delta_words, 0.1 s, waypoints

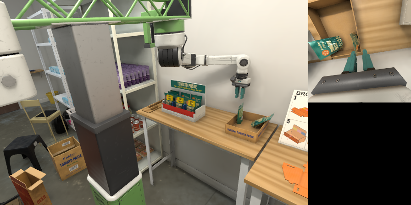R 517 445 1069, 0 100 0, -70 0 72, 21. Base. Camera 631, -3 38 92, 100 9 0

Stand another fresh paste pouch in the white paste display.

R right 6 down 29 near 21 ccw 1 B500500500
